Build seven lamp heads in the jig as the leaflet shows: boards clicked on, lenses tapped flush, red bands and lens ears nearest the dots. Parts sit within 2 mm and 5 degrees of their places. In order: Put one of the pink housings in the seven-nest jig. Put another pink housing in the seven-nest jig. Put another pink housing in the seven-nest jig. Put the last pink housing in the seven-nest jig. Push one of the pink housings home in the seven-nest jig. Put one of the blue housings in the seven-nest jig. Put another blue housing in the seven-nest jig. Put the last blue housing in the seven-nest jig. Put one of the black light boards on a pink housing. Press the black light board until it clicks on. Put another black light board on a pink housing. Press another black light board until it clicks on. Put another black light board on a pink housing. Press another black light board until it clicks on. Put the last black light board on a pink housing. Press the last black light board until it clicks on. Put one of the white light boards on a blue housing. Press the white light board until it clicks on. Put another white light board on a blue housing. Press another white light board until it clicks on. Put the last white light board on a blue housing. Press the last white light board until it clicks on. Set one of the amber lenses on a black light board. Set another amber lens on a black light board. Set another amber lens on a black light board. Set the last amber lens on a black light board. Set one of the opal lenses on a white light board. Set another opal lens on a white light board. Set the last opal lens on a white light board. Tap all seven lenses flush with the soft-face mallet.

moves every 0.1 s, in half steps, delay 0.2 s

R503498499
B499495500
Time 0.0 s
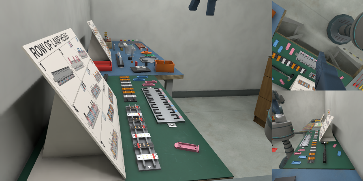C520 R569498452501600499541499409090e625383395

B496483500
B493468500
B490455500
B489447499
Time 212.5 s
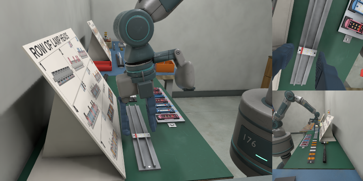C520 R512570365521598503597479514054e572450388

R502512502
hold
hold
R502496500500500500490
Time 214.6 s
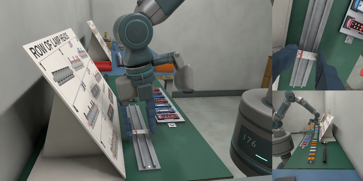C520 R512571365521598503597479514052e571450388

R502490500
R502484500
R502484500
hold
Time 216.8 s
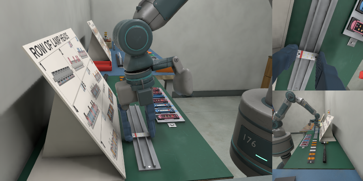C520 R512574366521598504596479518046e570452387

R502490500
hold
hold
R502484500
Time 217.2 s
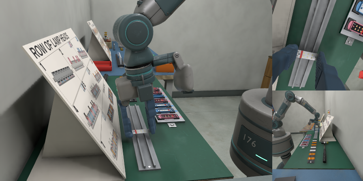C520 R512571366521598504596479518046e571451387

R502474502500504500500
R501476508500522502500
R502488518500546502500
R505496532500572502500
R505498546500594502500
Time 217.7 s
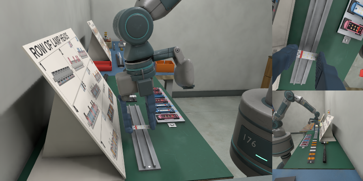C520 R512568366521598502597479512046e572449389

R506498560501604504500
R506496575501606504500
R508496590501606502500
R509496602503608500500
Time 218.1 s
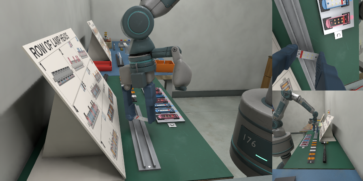C520 R512568375517598491586481453046e575445396

R511498609504608501500
R512498611504606502500
R511498611504606501500
R508496610506606500500
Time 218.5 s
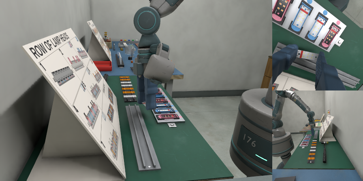C520 R514568398505599484519483403046e582439410

R507498600506606499500
R508498588506606498500
R509498574505606497500
R506496558504604499500
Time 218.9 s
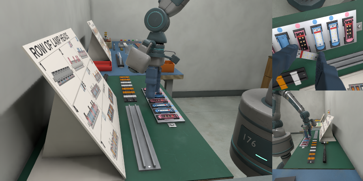C520 R515568417495599486455486412046e586437416

R505496542504592498500
R502498530504576497500
R501506517503546499500
R503514507502520500500
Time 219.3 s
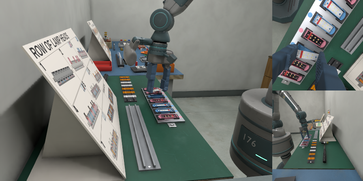C520 R517568431490599495405489471046e589436420

R504520500502506500500
R502522498
R502514498
R502504500
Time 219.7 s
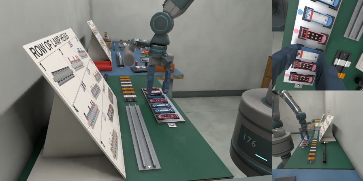C520 R517571433490599498401490486046e587437420

hold
hold
R502498498
hold
